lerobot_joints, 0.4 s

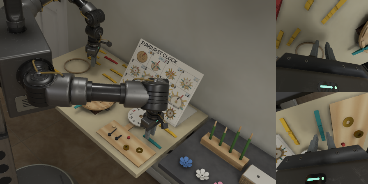R joints 93 29 -122 92 -60 1 43, 538 -262 36, 0 0 -100, -94 -33 0, 27. L joints 100 42 -124 110 -62 -2 -61, 473 317 77, 0 0 -100, -60 -80 0, 21. Torso joints 755. Base. Camera -76 -1122 1138, 40 66 -63, 89 -44 10
{"right_j1.pos": 92.5, "right_j2.pos": 29.2, "right_j3.pos": -121.7, "right_j4.pos": 91.5, "right_j5.pos": -59.7, "right_j6.pos": 1.4, "right_j7.pos": 42.5, "right_grip.pos": 25, "left_j1.pos": 99.5, "left_j2.pos": 42.0, "left_j3.pos": -123.6, "left_j4.pos": 110.3, "left_j5.pos": -62.0, "left_j6.pos": -2.4, "left_j7.pos": -61.0, "left_grip.pos": 20, "t1.pos": 754.6, "forward.pos": 0.0, "left.pos": 0.0, "turn_left.pos": 0.0}

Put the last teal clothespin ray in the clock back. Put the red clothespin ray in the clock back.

{"right_j1.pos": 92.6, "right_j2.pos": 29.3, "right_j3.pos": -121.7, "right_j4.pos": 91.5, "right_j5.pos": -59.7, "right_j6.pos": 1.4, "right_j7.pos": 42.4, "right_grip.pos": 25, "left_j1.pos": 97.1, "left_j2.pos": 42.4, "left_j3.pos": -124.4, "left_j4.pos": 86.8, "left_j5.pos": -60.6, "left_j6.pos": 5.8, "left_j7.pos": -100.3, "left_grip.pos": 20, "t1.pos": 754.3, "forward.pos": 0.0, "left.pos": 0.0, "turn_left.pos": 0.0}
